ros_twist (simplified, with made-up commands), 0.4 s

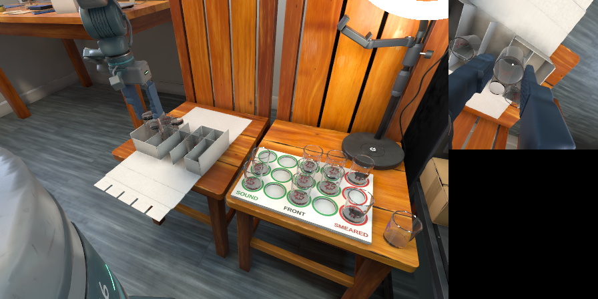R 282 520 572, 6 2 -100, -76 65 -3, 41. Base. Camera 249 -139 901, 31 72 -62, 90 -44 -7

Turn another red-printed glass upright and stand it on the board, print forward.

twist: {linear: {x: -0.030, y: -0.117, z: -0.009}, angular: {x: 0.44, y: -0.18, z: 1.27}}
gripper: {position: 0.038}
cmd_vel: {linear: {x: 0.000, y: 0.000}, angular: {z: 0.000}}
